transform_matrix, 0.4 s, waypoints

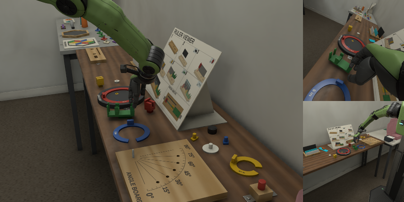R 147 -631 85, 4 18 -98, 100 3 5, 19, tips 15 30 124, 24 64 126, 6 64 126, -10 40 66. Base. Camera -851 -576 548, 90 -11 -42, -13 -99 -2
matrix: -0.042 0.998 0.040 0.147 0.983 0.034 0.180 -0.631 0.179 0.046 -0.983 0.085; gripper: 0.019; thumb: 0.015 0.030 0.124; index: 0.024 0.064 0.126; middle: 0.006 0.064 0.126; ring: -0.010 0.040 0.066
base: 0.000 0.000 0.000

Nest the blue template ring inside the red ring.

matrix: -0.109 0.994 0.024 0.125 0.973 0.102 0.207 -0.616 0.203 0.046 -0.978 0.082; gripper: 0.020; ring: -0.010 0.040 0.065
